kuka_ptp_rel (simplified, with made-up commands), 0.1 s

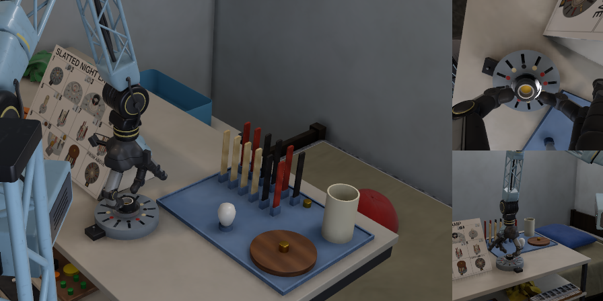R joints 4 57 -10 112 40 15 -25, 620 -127 68, 0 1 -100, 92 -40 0, 44, tips 0 -36 161, 30 122 159, 0 30 159, -30 121 161. Torso joints 730. Base. Camera -799 -397 1053, 86 2 -51, 5 -100 5

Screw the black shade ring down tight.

PTP_REL {A1 0.08, A2 0.16, A3 0.10, A4 -0.07, A5 0.02, A6 -0.12, A7 -0.03}
GRIP(48.2)
